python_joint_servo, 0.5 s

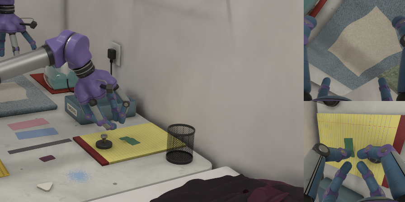R joints 25 8 79 28 -91 -112, 744 -355 86, 46 -12 -88, -63 65 -42, 24, tips 0 -23 176, 21 0 175, 0 21 175, -22 0 175. L joints 27 0 92 106 164 -164, 604 258 151, 0 0 -100, 0 -100 0, 195, tips 0 110 179, 110 0 179, 0 -110 179, -110 0 179. Camera 111 -1534 621, 51 79 -33, 85 -53 5
right.servo_j([0.440, 0.136, 1.374, 0.490, -1.588, -1.956])
right.gripper.move(0.024)
right.move_thumb(0.000, -0.023, 0.176)
right.move_index(0.021, 0.000, 0.175)
right.move_middle(0.000, 0.021, 0.175)
right.move_ring(-0.022, 0.000, 0.175)
left.servo_j([0.466, 0.002, 1.598, 1.851, 2.861, -2.865])
left.gripper.move(0.195)
left.move_thumb(0.000, 0.110, 0.179)
left.move_index(0.110, 0.000, 0.179)
left.move_middle(0.000, -0.110, 0.179)
left.move_ring(-0.110, 0.000, 0.179)

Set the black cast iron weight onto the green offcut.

right.servo_j([0.279, 0.180, 1.580, 0.595, -1.621, -1.736])
right.gripper.move(0.038)
right.move_thumb(0.000, -0.029, 0.179)
right.move_index(0.028, 0.000, 0.179)
right.move_middle(0.000, 0.028, 0.179)
right.move_ring(-0.029, 0.000, 0.179)
left.servo_j([0.467, 0.000, 1.597, 1.849, 2.859, -2.864])
